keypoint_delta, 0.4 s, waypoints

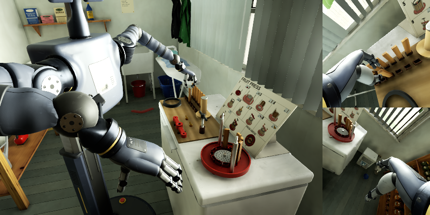R -44 341 301, 0 100 0, 99 0 16, 96, tips 15 -12 123, 21 106 124, 4 106 125, -13 107 122, -28 104 102. L 180 518 1308, 1 100 0, -98 1 -20, 24, tips 15 -27 125, 24 -66 126, 6 -66 125, -10 -40 66, -22 -39 59. Base. Camera 667, -2 46 89, 100 5 0

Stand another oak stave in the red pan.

R500500500 L501524499510500504486501499t500494500i500507500m500505500r500500500l500500500 B500500500
